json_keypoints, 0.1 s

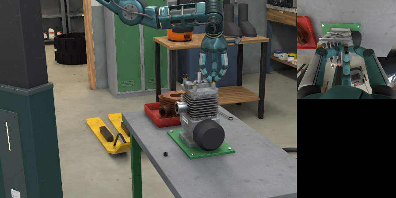R 360 -471 261, 0 0 -100, -93 -38 0, 14, tips 0 -17 153, 12 7 152, -13 7 153. Base. Camera -1030 -1164 664, 78 55 -30, 57 -82 -3
{"arm": {"points": [360.2, -470.7, 381.4, 375.7, -464.4, 261.3, 344.5, -477.1, 261.4], "thumb": [0.0, -17.4, 152.5], "index": [11.7, 6.7, 152.5], "middle": [-12.7, 7.3, 153.3]}, "base": [0.0, 0.0, 0.000]}

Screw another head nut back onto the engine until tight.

{"arm": {"points": [360.2, -470.2, 381.4, 374.4, -465.7, 261.4, 345.4, -475.0, 261.5], "thumb": [0.0, -16.8, 152.1], "index": [9.1, 5.2, 152.5], "middle": [-11.1, 6.3, 152.2]}}
